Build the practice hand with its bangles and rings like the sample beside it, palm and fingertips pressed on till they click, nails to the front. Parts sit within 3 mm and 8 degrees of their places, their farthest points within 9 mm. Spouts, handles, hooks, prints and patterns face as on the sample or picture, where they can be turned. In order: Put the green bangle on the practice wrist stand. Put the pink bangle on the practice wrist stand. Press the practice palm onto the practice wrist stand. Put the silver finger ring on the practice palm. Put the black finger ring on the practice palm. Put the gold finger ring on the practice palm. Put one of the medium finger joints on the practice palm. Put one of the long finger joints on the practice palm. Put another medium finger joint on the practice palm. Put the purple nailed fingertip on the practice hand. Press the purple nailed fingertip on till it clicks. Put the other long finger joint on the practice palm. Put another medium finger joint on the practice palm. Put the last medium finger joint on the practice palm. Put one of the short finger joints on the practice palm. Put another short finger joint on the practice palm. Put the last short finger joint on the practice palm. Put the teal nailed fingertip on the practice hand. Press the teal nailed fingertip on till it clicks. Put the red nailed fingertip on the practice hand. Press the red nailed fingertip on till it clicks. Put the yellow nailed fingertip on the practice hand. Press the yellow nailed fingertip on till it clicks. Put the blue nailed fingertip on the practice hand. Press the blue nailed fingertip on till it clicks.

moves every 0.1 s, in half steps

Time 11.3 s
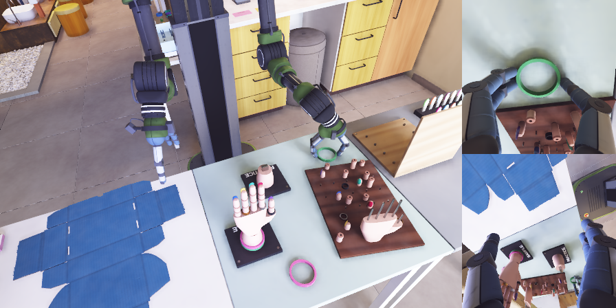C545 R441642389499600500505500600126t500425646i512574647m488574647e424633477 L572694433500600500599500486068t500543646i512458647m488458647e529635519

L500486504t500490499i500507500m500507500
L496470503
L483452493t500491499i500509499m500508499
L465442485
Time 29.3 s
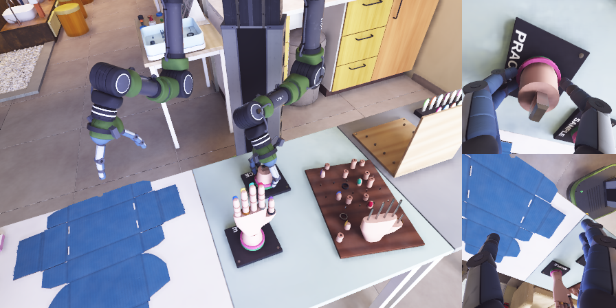C545 R406642393500600501557500582126t500425646i512574647m488574647e438633476 L511688405501600501557501418066t500542646i512459647m488459647e558638483

L501456503t500502500i500498500m500498500
L502422501t500503500i500497500m500497500
L502400501t500504500i500496500m500496500
L502400501t500506500i500495500m500494500
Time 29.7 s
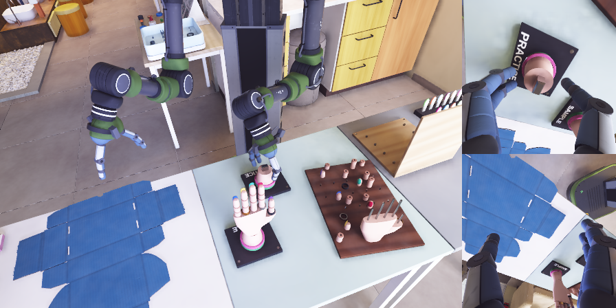C545 R406642393500600501557500582126t500425646i512574647m488574647e438633476 L511678405500600501557501418072t500545646i512456647m488456647e558638482

L501418503t500504500
L501448503m500497500
hold
L501490503
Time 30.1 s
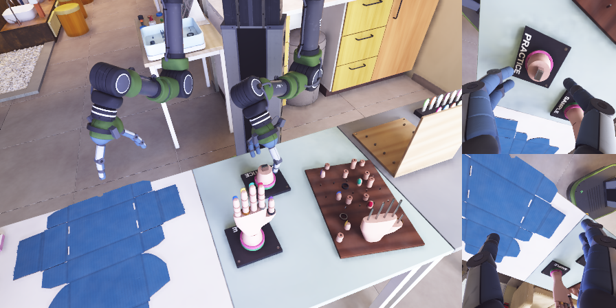C545 R406642393500600501557500582126t500425646i512574647m488574647e438633476 L512668405500600501557501418080t500549646i512452647m488452647e556638480

hold
hold
hold
R502496501 L500496500
R502486501e499486497 L500486500e497486496
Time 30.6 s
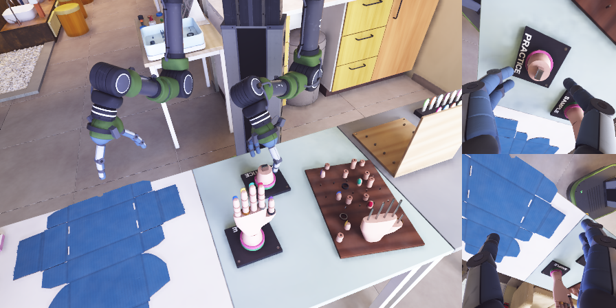C545 R406642393500600501557500582126t500425646i512574647m488574647e438633476 L511667405501600501557501418080t500549646i512452647m488452647e556638480

R502470501e499470497 L502470501e498470499
R501452503e499454497 L501454503e498454499
R501438503e498446495 L501440503e497448496
R501434503e498444495 L501436503e496446495
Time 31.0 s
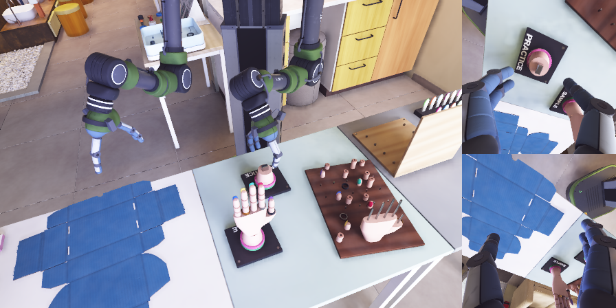C545 R406634393500600501557500582126t500425646i512574647m488574647e438627476 L511660405501600501557501418080t500549646i512452647m488452647e555633480

R501434503e498444495 L502436501e496446495
R501440503e497444496 L502440501e497446496
R502442501e499444497 L502442501e497446496
R502444501e499444497 L501444503e498446499
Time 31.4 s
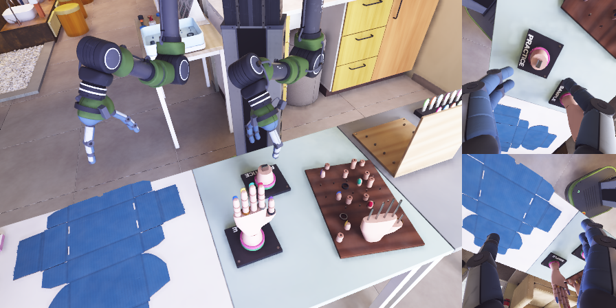C545 R406624393500600501557500582126t500425646i512574647m488574647e438618475 L511650405501600501557501418080t500549646i512452647m488452647e555624480

R502446501e500446500 L501448503e498446499
R501446503e500446500 L501448503e498446499
R501446503e500446500 L501446503e498446499
R501446503e500446500 L501446503e498446499
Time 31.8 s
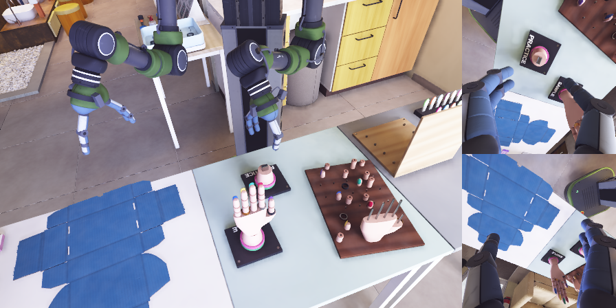C545 R406616393500600501557500582126t500425646i512574647m488574647e438609475 L511641405501600501557501418080t500549646i512452647m488452647e555615480

R501450503e501446503 L502450501e500446500
R502462501e502450505 L502462501e502448501
hold
R501490503 L501490503
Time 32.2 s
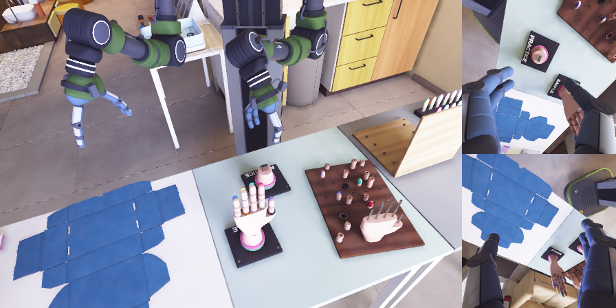C545 R406610393500600501557500582126t500425646i512574647m488574647e438601476 L511636405501600501557501418080t500549646i512452647m488452647e555607480

R501496503
hold
hold
L508488491t500496500i500504500m500504500
L515480477t500488500i500512500m500512500
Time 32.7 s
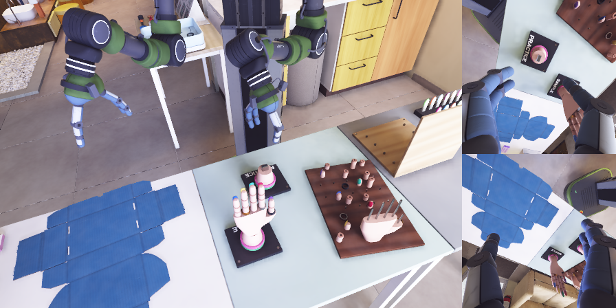C545 R406610393500600501557500582126t500425646i512574647m488574647e438601476 L512635404501600501557501418076t500547646i512454647m488454647e555606480

L531476449500502500500t500488500i500512500
L547478425500504500500t500499500i500501500m500501500
L563486405502506501500t500495499i500504499m500504499
L573492394502508501500t500496500i500504500m500504500
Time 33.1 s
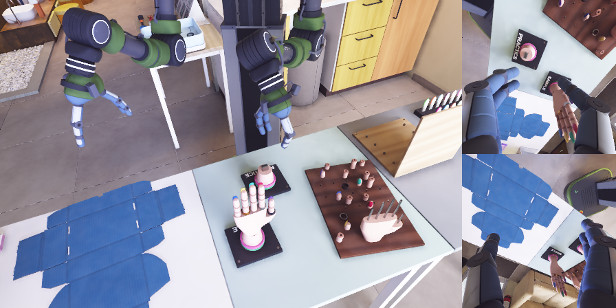C545 R406610393500600501557500582126t500425646i512574647m488574647e438601476 L519632392500600502555502416059t500538645i512462646m488462646e552606475

L584500391500510500500t500497500i500502500m500502500
L590504393497510501500t500494500i500505500m500505500
L596510398497510501500t500499500i500501500m500501500
L601514406499510502500t500495500i500504500m500504500
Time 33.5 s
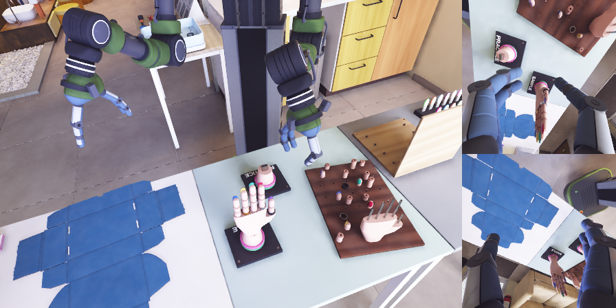C545 R406610393500600501557500582126t500425646i512574647m488574647e438601476 L534633374499600503550503413051t500533645i512466646m488466647e550606467

L608520414500510500500t500502500i500501500m500501500
L612526419500510500500t500502500
L616534428498510499500i500499500
L619538436498510499500
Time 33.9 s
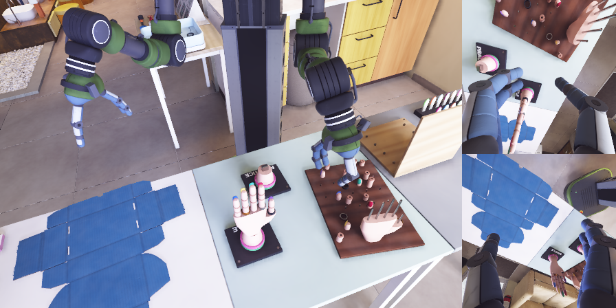C545 R406610393500600501557500582126t500425646i512574647m488574647e438601476 L552638361499600503545503411051t500535645i512467646m488467647e552604459

L621544444497510501500
L621552453499510502500
L617564460499510502500
L611574466500510500500
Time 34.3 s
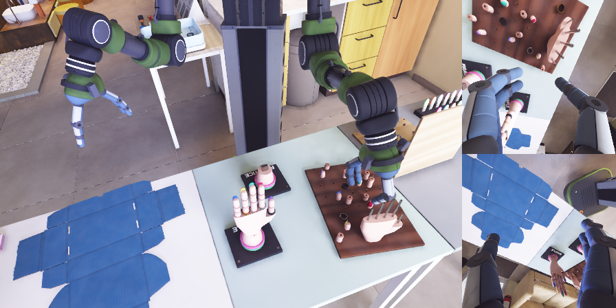C545 R406610393500600501557500582126t500425646i512574647m488574647e438601476 L571647353498600504540504408051t500535645i512466646m488467647e557603453

L595584473500508500500
L574590482498508499500
L547582490
L527566497
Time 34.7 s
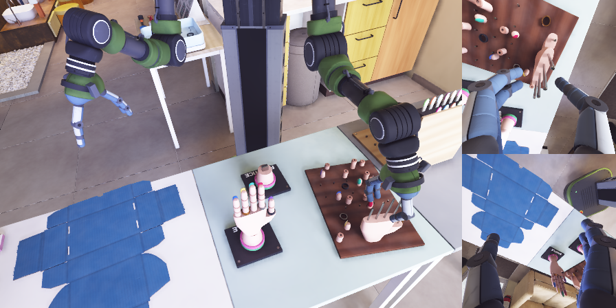C545 R406610392500600501557500582126t500425646i512574647m488574647e438601476 L583661349499600504536504407051t500535645i512466646m488467647e560601449

L512540500
hold
hold
L499500502500500500500
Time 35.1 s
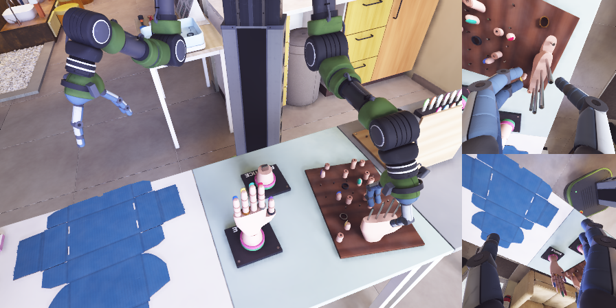C545 R406610393500600501557500582126t500425646i512574647m488574647e438601476 L584664349499600503536503407051t500535645i512466646m488467647e561601449

hold
hold
L499508502t500495500i500505500m500505500
L500518500500502500500
L502530501t500495500i500505500m500505500
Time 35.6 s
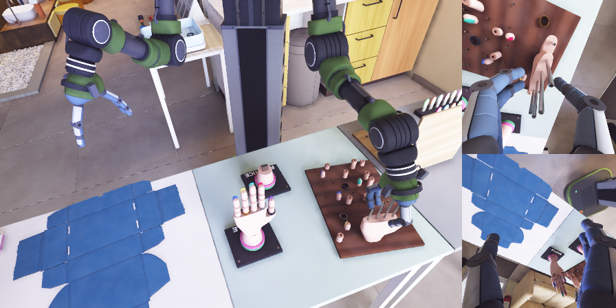C545 R406610393500600501557500582126t500425646i512574647m488574647e438601476 L584666349499600504535504406044t500531645i512470647m488470647e561601448

L503536499t500495500i500505500m500505500
L502536501t500495500i500505500m500505500
L500528500t500495500i500505500m500505500
L499516502t500495500i500505500m500505500
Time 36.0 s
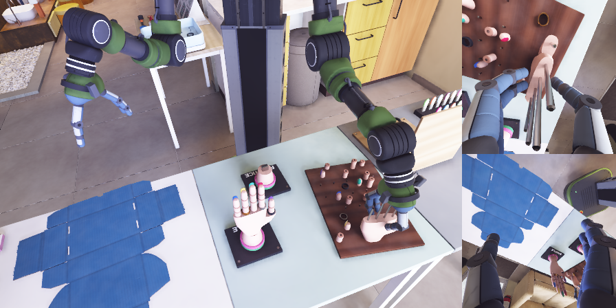C545 R406610393500600501557500582126t500425646i512574647m488574647e438601476 L584672349499600504535504406033t500525645i512475647m488476647e561601447

Lt500495500i500505500m500505500
Lt500495500i500505500m500499500
Lt500495500i500505500m500499500
Lt500501500i500505500
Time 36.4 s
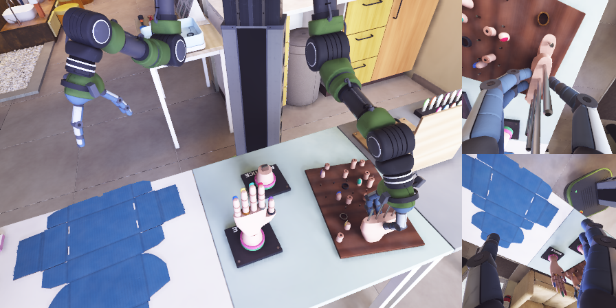C545 R406610393500600501557500582126t500425646i512574647m488574647e438601476 L584672349499600504535504406025t500521646i512481647m488476647e561601447

Li500505500
Lt500492497i500505498m500507498
Lt500482493i500510496m500513496
Lt500476490i500514494m500516494
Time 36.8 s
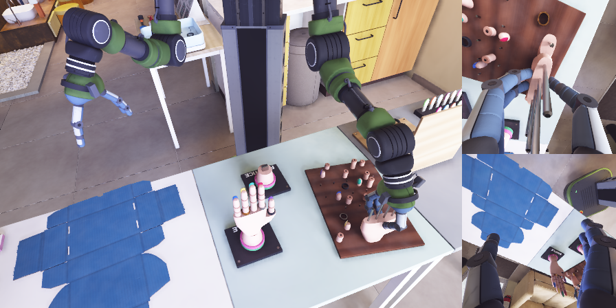C545 R406610393500600501557500582126t500425646i512574647m488574647e438601476 L584673349499600504535504406022t500519645i512482646m488478646e561601447

Lt500479491i500515494m500516495
hold
L501496503t500481492
L499486502
L499474502
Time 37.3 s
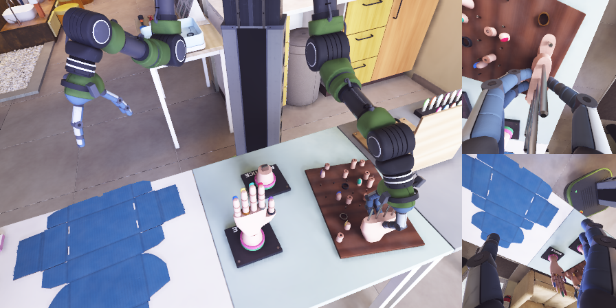C545 R406610393500600501557500582126t500425646i512574647m488574647e438601476 L584672349499600504535504406021t500519644i512482646m488478646e561601447

L499462502
L494454506
L478450519
L456446537
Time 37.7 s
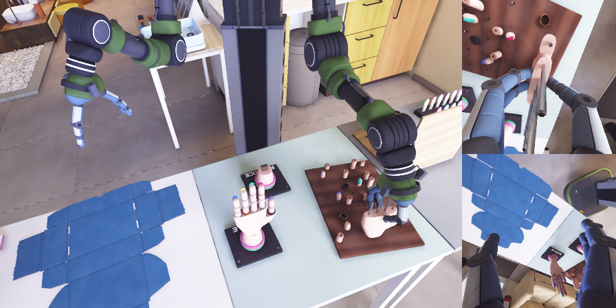C545 R406610392500600501557500582126t500425646i512574647m488574647e438601476 L582665350499600503535504406021t500519644i512482646m488478646e561601449

L431446557
L410448573500498500500
L397452584
L390456589
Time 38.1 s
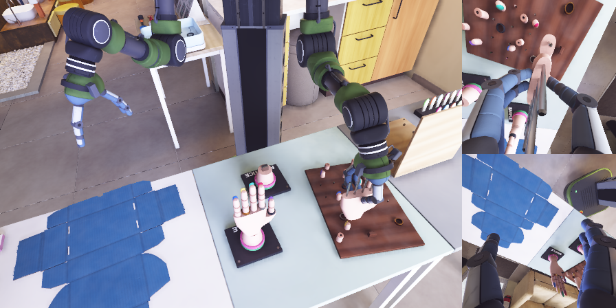C545 R406610393500600501557500582126t500425646i512574647m488574647e438601476 L570658359499600503535503407021t500519644i512482646m488478646e556605461

L387460590500498500500
L387464590502496501500
L389468591
L389470591
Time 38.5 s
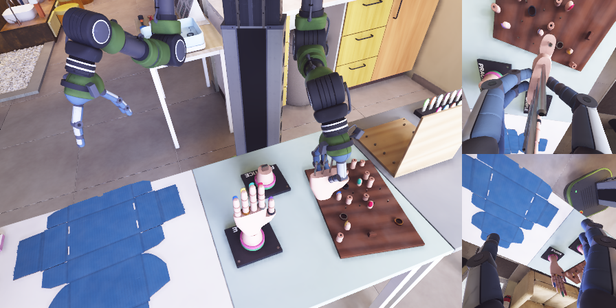C545 R406610393500600501557500582126t500425646i512574647m488574647e438601476 L549652375499600503537503407021t500519644i512482646m488478646e554606474

L388472593500498500500
L386474592500498500500
L386478592502496501500
L386482592
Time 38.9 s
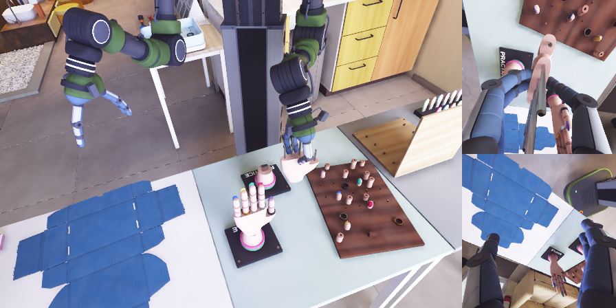C545 R406610393500600501557500582126t500425646i512574647m488574647e438601476 L531648390499600503538503408021t500519644i512482646m488478646e556606483

L391488588
L398496583502498501500
L419506567
L440514549
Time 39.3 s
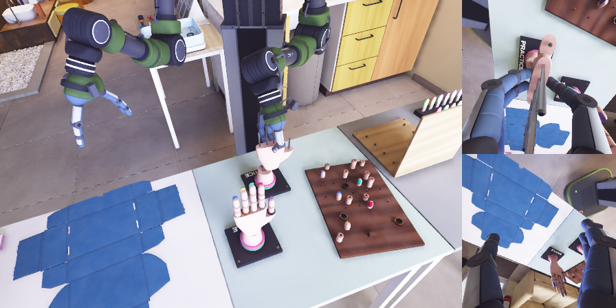C545 R406610393500600501557500582126t500425646i512574647m488574647e438601476 L515648402499600503539503408021t500519644i512482646m488478646e559606485

L465514529i500516493
hold
hold
L501500503499500502500
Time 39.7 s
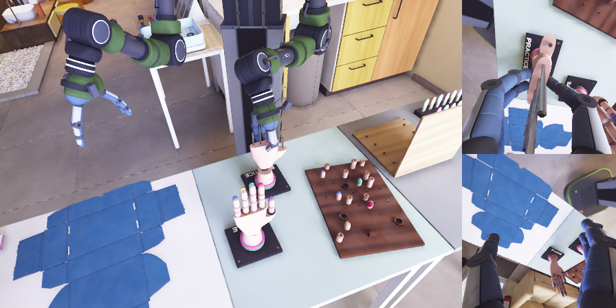C545 R406610393500600501557500582126t500425646i512574647m488574647e438601476 L512649405499600504539504408021t500519644i512482646m488478646e560606485

hold
hold
hold
L502498501502494501500
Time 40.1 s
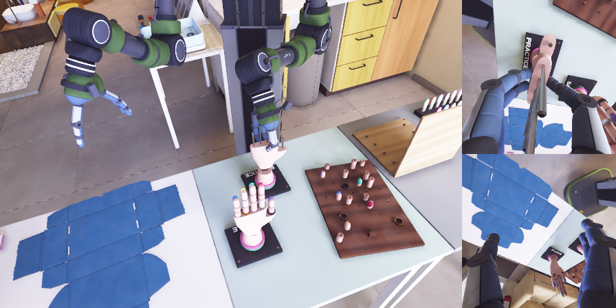C545 R406610393500600501557500582126t500425646i512574647m488574647e438601476 L512649405498600503539504408021t500519644i512482646m488478646e560606486

L502500501503488502500
L502504501503486502500
L502506501503488502500
L502510501
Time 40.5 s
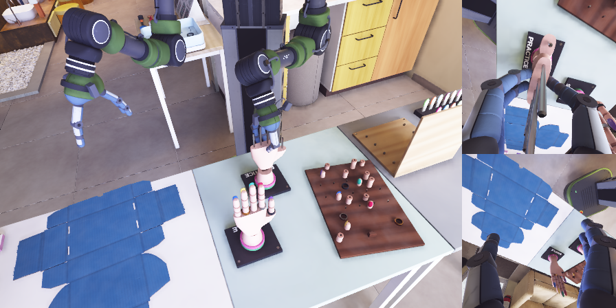C545 R406610393500600501557500582126t500425646i512574647m488574647e438601476 L512650405497600505546506411021t500519644i512482646m488478646e559606485

L502514501
L502518501
L501520503
L501514503
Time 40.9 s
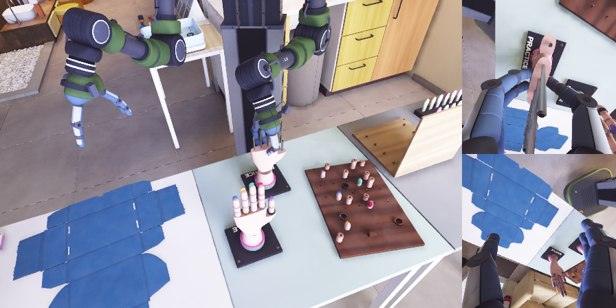C545 R406610393500600501557500582126t500425646i512574647m488574647e438601476 L512653405497600506546507412021t500519644i512482646m488478646e559606485

Lt500482493m500516494
hold
hold
hold
L502504501
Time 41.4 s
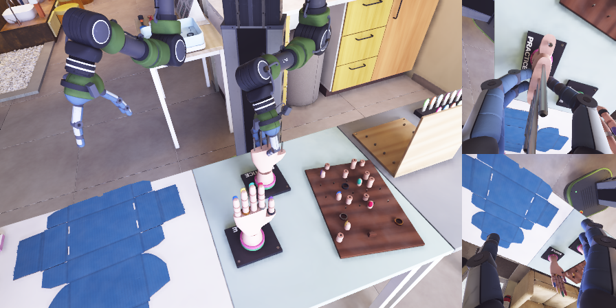C545 R406610393500600501557500582126t500425646i512574647m488574647e438601476 L512654405497600506546506412021t500519644i512482646m488478646e559606485

L502508501
L502512501
L501514503
L501514503
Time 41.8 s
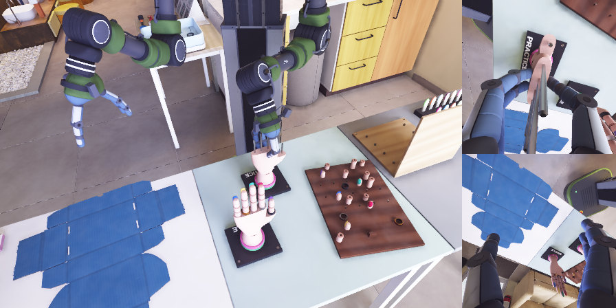C545 R406610393500600501557500582126t500425646i512574647m488574647e438601476 L512656404497600506546506412021t500519644i512482646m488478646e559606485

L501516503
L501520503
L501526503
L501528503
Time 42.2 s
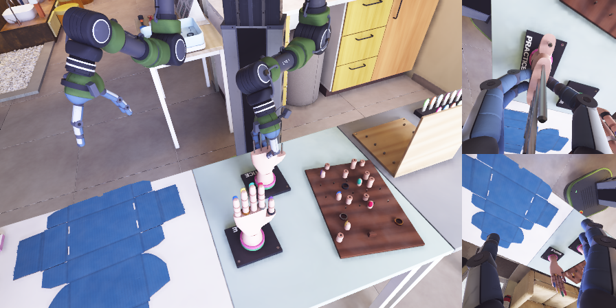C545 R406610393500600501557500582126t500425646i512574647m488574647e438601476 L512657404497600505546506412021t500518644i512482645m488478645e559606485

L501530503t500481492i500515495m500516495
L501530503
L503528504
L503514504
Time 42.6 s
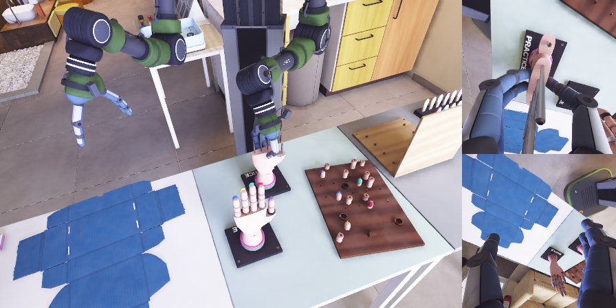C545 R406610393500600501557500582126t500425646i512574647m488574647e438601476 L512657404497600505546506412021t500517643i512481645m488477645e559606485

L500500504
L500494504
L500488504
hold
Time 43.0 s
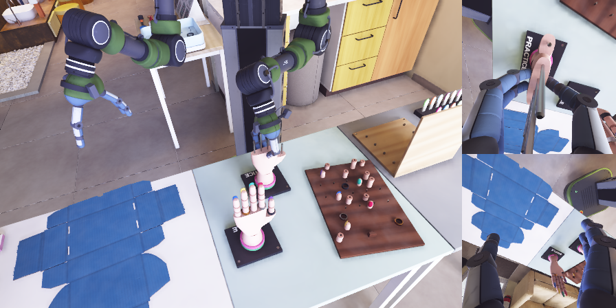C545 R406610392500600501557499582126t500425646i512574647m488574647e438601476 L512657404497600506546507412021t500518644i512481646m488477646e559606485

hold
hold
L501492503
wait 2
L501494503t500490497i500508498m500508498
L501496503t500501500i500501500m500501500
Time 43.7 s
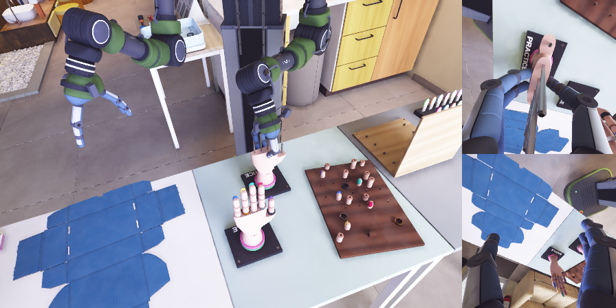C545 R406610392500600501557500582126t500425646i512574647m488574647e438601476 L512656405497600506546507412022t500519644i512482646m488478646e559606485

Lt500501500i500499500m500499500
L501494503t500502500i500497500m500497500
L502482501t500503500i500496500m500496500
L502464501t500506500i500493500m500495500
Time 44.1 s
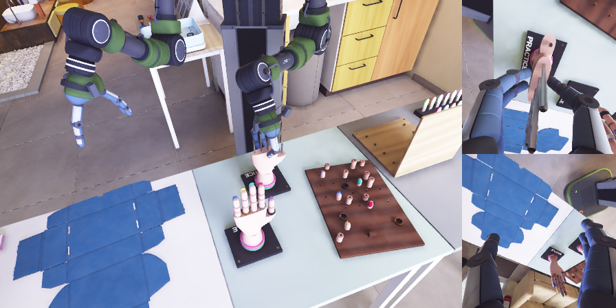C545 R406610393500600501557500582126t500425646i512574647m488574647e438601476 L512655405497600506546506412028t500522645i512479647m488475646e559606485

L502434501t500506500i500494500m500498500
L499410502i500495500m500499500
L499392502t500503501
L501388503
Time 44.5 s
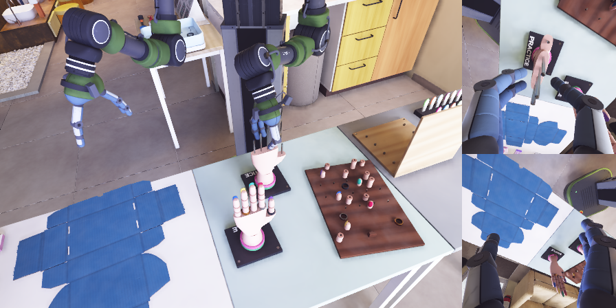C545 R406610393500600501557500582126t500425646i512574647m488574647e438601476 L512643404497600505546506412038t500528645i512473647m488473646e558606483

L501404503
L501428503
L502456501m500499500
hold
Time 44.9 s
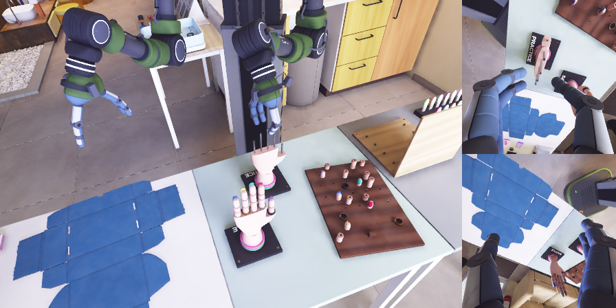C545 R406610393500600501557500582126t500425646i512574647m488574647e438601476 L512630405497600505546506412040t500529646i512472647m488473646e555606480

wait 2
L501498503
hold
Lt500502501i500497501m500498501
Lt500513503i500486503m500487503
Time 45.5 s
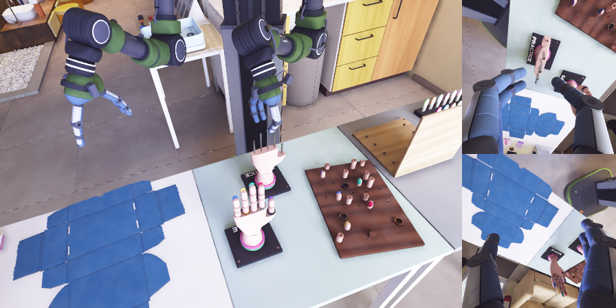C545 R406610393500600501557500582126t500425646i512574647m488574647e438601476 L512629405497600506546506412041t500530646i512472647m488472647e555606479

Lt500530503i500470503m500473503
Lt500539500i500466501m500461500
Lt500530497i500468497m500470498
Lt500519496m500480496
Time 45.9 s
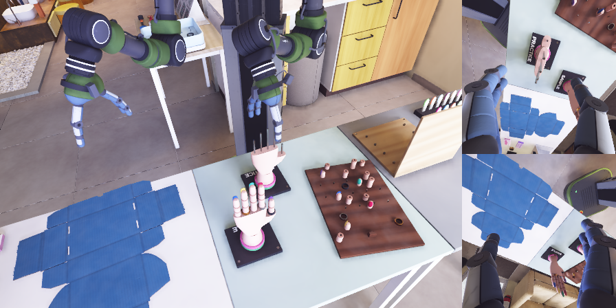C545 R406610393500600501557500582126t500425646i512574647m488574647e438601476 L512629405497600506546506412106t500563649i512441650m488439650e555606479

Lt500508497i500490497
hold
hold
L512492502t500492500i500508500m500508500
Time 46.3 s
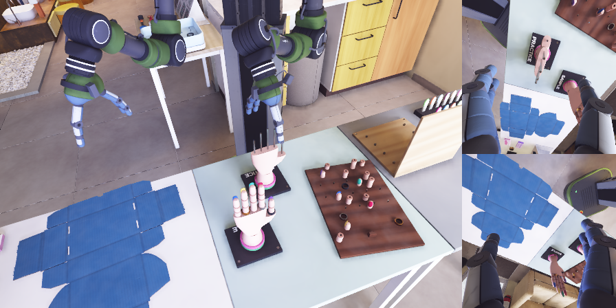C545 R406610393500600501557500582126t500425646i512574647m488574647e438601476 L512629405497600506546506412126t500575645i512427647m488427647e555606479

L529486502t500488500i500512500m500512500
L559488501500496500500t500488500i500511500m500512500
L587498501502494501500t500489500i500510500m500511500
L612510501502492501500t500489500i500511500m500511500
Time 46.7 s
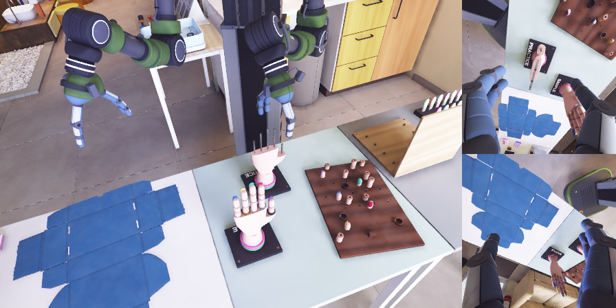C545 R406610393500600501557500582126t500425646i512574647m488574647e438601476 L522627404496600506548507413100t500559646i512442647m488443647e557606482

L625520502503490502500t500489500i500511500m500511500
L631526503502490501500t500489500i500510500m500511500
L633532504503490499500t500493499i500505499m500505499
L631534503503490499500t500494500i500504500m500504500
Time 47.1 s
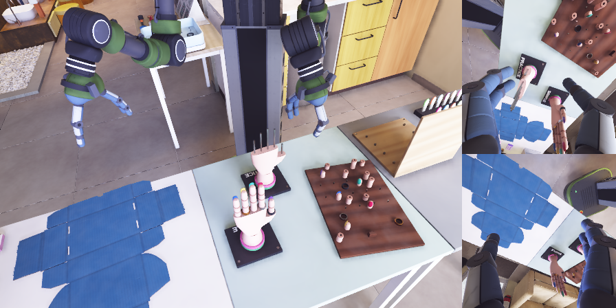C545 R406610393500600501557500582126t500425646i512574647m488574647e438601476 L543632404495600508553509416077t500547645i512452647m488454646e559606492

L631538503503488499500t500498500i500502500m500503500
L630542502502488501500t500495500i500503500m500504500
L630544502502488501500t500487499i500510500m500510500
L630548502502488501500t500497500i500502500m500502500
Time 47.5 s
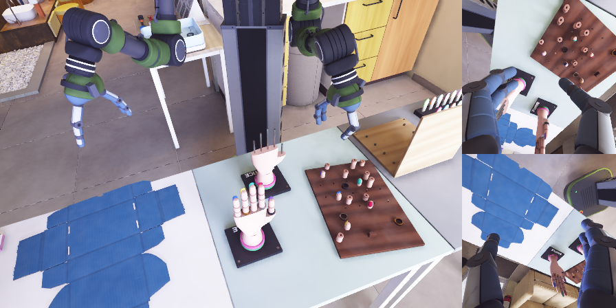C545 R406610393500600501557500582126t500425646i512574647m488574647e438601476 L564639405493599509558512419062t500538645i512458647m488460647e555605497

L628550501502490501500t500493498i500506500m500506499
L619554501503490499500t500506499i500498499m500496499
L606556503503492499500i500498498
L581552502501494498500m500496499
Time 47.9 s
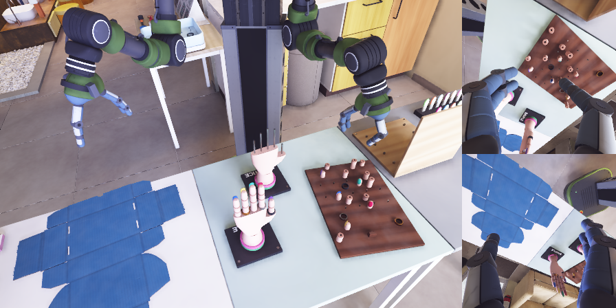C545 R406610393500600501557500582126t500425646i512574647m488574647e438601476 L582647405491599511562514423067t500542644i512458646m488458646e550605494

L556544502
L530528501
L512514502
hold
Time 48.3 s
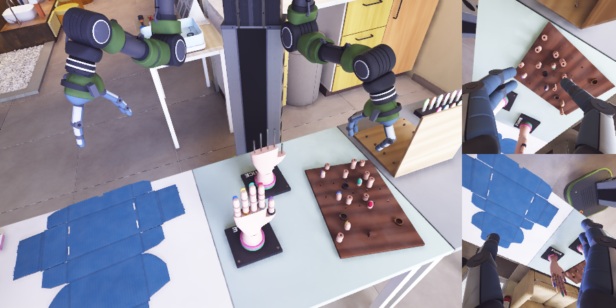C545 R406610393500600501557500582126t500425646i512574647m488574647e438601476 L588652404492599510563513423069t500543644i512457645m488457645e549605492

hold
hold
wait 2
L497494494t500492489i500509489m500508489
L489490482t500489486i500512486m500512486
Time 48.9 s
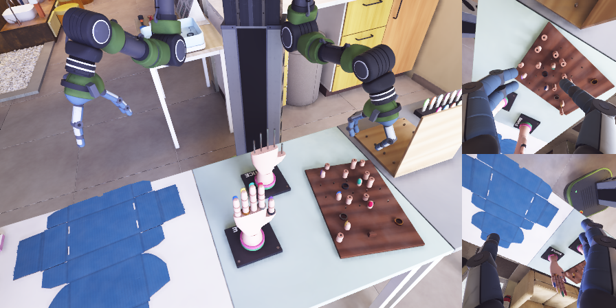C545 R406610393500600501557500582126t500425646i512574647m488574647e438601476 L587652404492599510563513423058t500539639i512463639m488463639e550605492

L478502458t500489488i500511488m500511488
L466520437t500490493i500510494m500510494
L458542416t500490497i500510498m500509498
L451558408t500494499i500505499m500506499
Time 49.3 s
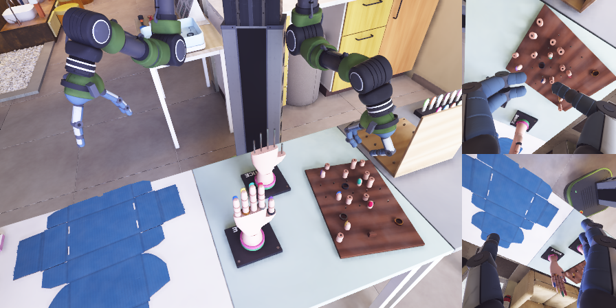C545 R406610393500600501557500582126t500425646i512574647m488574647e438601476 L582656394492599511563513423033t500526629i512476631m488476631e553606486

L448568404t500495500i500505500m500505500
L448576404t500499500i500501500m500501500
L450580405t500495498i500505499m500504499
L450584410t500498499i500501499m500502499
